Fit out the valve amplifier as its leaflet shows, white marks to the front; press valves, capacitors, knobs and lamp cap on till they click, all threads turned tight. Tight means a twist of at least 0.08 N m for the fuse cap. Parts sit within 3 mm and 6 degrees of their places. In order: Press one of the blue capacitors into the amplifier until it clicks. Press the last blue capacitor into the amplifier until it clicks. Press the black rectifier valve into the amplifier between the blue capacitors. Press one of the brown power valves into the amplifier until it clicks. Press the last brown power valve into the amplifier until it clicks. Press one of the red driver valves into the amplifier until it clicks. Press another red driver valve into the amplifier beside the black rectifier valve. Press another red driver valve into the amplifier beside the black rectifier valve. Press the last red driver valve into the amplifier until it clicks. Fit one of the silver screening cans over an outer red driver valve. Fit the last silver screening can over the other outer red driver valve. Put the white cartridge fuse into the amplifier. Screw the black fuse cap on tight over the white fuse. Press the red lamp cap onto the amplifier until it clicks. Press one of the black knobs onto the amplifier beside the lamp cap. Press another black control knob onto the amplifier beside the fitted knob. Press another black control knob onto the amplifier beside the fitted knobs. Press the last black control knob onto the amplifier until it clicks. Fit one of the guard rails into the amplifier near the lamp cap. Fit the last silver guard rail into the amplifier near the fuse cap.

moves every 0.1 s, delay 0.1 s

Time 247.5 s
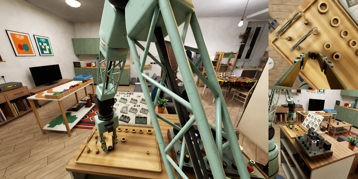C520 R458644365500600500583500555045e501465309 E483520

hold
R500500500500500500466
hold
hold
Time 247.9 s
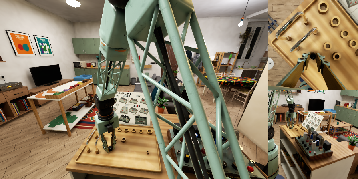C520 R458644365500600500583500555028e501465309 E483520

hold
R501495500
R502490499
R509484494500502500500
R519482490500504500500
R532484484500505500500
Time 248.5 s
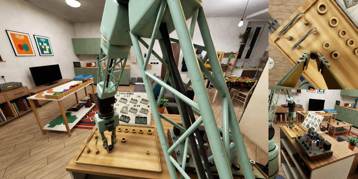C520 R460640364500600500584500554028e504463305 E483520

R541488479500507500500
R546490477499508499500
R548489477499509498500
R548489478499509498500
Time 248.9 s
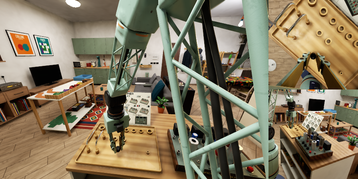C520 R478633355498600501590502544028e521455291 E483520

R549489478499509497500
R549489480499509497500
R549490481499509497500
R551489483499509497500
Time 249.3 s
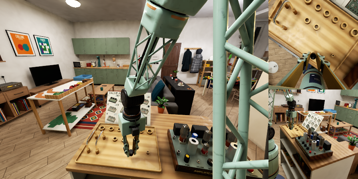C520 R499629346497600501595502532028e533451277 E483520

R552489485499509497500
R551489486499509496500
R550490488499508496500
R548491491499508496500
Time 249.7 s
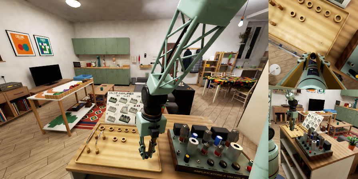C520 R520624339496600501598504519028e542449263 E483520

R546491493499508496500
R544491495499507495500
R544492496499507495500
R544492497499507495500
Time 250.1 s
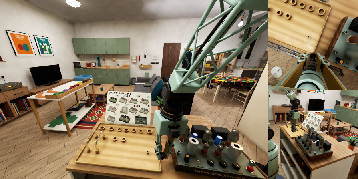C520 R537621336496600501599504510028e544449256 E483520

R544492498499507495500
R543491499499507496500
R544491500499507496500
R545491501498507496500
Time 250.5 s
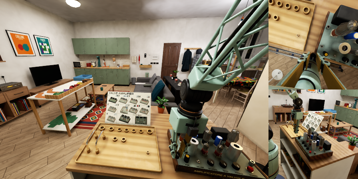C520 R558616335496600501600504498028e544449252 E483520

R545494501498508496500
R546500502499509496500
R545508502499509496500
R534518502
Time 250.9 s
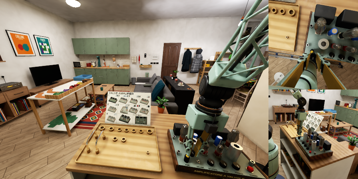C520 R577615335496600501599504486028e547449258 E483520

R521526502
R509523501
R503515500500500497500
R500506500
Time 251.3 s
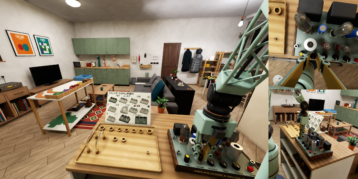C520 R584624335499600499599501483028e552450267 E483520

hold
hold
hold
R500502500
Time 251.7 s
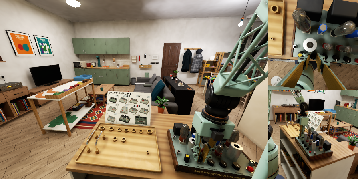C520 R584625335500600500599500483028e552450267 E483520

R500504500
R500505500500499500500
R500505500
R500505500
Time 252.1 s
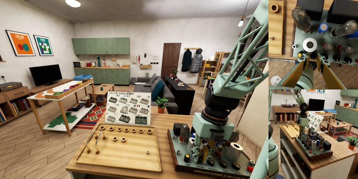C520 R584627335500600500599500484028e552450269 E483520

R500504500
R500502500
hold
hold
R500503500
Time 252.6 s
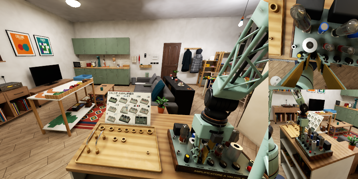C520 R584628335500600500599500484028e553450271 E483520

R500506500
R500507500
R500506500
R500507500
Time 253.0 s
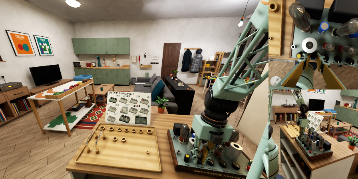C520 R584629336499600500599501484028e554450272 E483520

R500508500
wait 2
R500505500
R500502500500500500515
R500501500
hold
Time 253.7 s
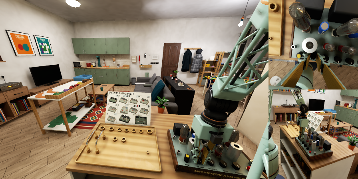C520 R584629335499600500599501484031e554450272 E483520

hold
hold
hold
R500495500
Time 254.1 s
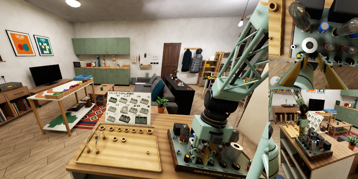C520 R584629335499600500599500484043e554450272 E483520

R500488500
R500477500
R499468500
R493458501
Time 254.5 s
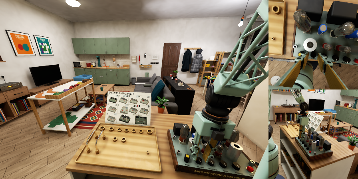C520 R584622335500600500599500484043e551449267 E483520

R484455504
R471465507
R460479510499500501483
R454490511499499501500
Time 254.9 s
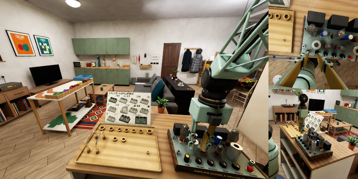C520 R576606338501600500599499484043e544449251 E483520

R453496511
R453500511
R453501511
R453501510
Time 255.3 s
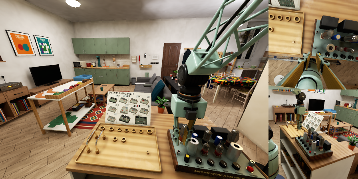C520 R556604342504600500599496484026e544449249 E483520

R452501510
R451501511500499505500
R450501511
R450501512500499504500
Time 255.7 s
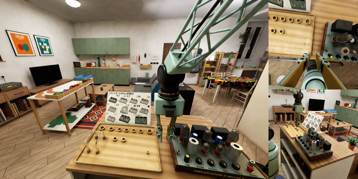C520 R533604348503600500599497485026e544449255 E483520

R448501512
R445501512500499504500
R444501512
R444501512
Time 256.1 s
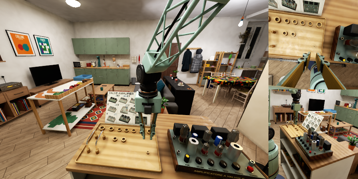C520 R511604353504600500599496486026e540449264 E483520

R444501513500499504500
R443501513
R443501513
R443501513500499504500
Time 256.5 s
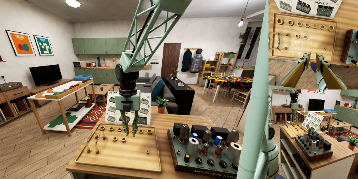C520 R490604358504600500599496487026e534450272 E483520

R444501513
R444501513
R443501512
R443501512500499503500
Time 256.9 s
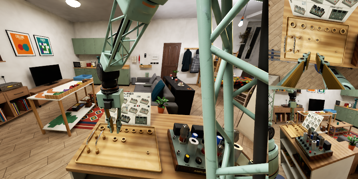C520 R467604364503600500599497487026e523453283 E483520

R444505513
R447510512
R457519510500499503500
R475529505
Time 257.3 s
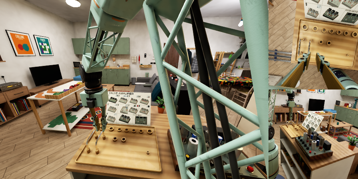C520 R443608370503600500599497488026e506459296 E483520

R490531502
R498524500
R501513500
hold
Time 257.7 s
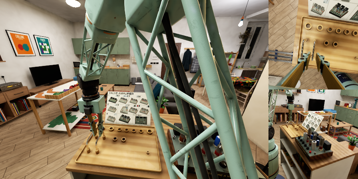C520 R440618370501600500599499489026e502462300 E483520

R500501500
hold
hold
R500504500
R500509500
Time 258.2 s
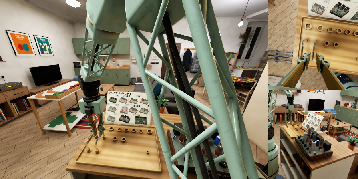C520 R440618370500600500599500489026e502462300 E483520

R500516500
R499519500
R499517500
R500511500
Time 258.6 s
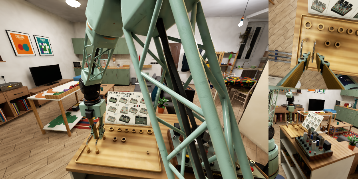C520 R440624370500600500599500489026e500463303 E483520

R500505500
hold
hold
R501500500500500500474
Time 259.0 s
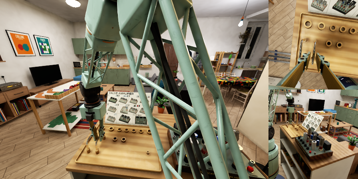C520 R440627370500600500599500489026e498464304 E483520

hold
R500500500
hold
hold
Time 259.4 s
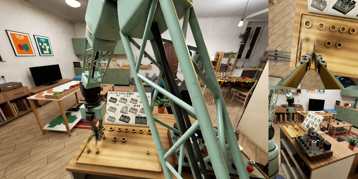C520 R440627370500600500599500489009e498464304 E483520

hold
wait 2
R500495500
R500488500
R500476500
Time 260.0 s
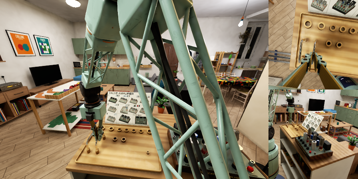C520 R440627370500600500599500489008e499464304 E483520

R501467500
R507456500
R516453501
R534462501
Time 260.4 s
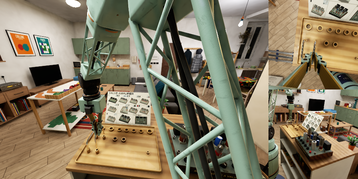C520 R442610370500600501599500489008e508459295 E483520

R549475502499501500500
R558484502
R560486502
R560488502
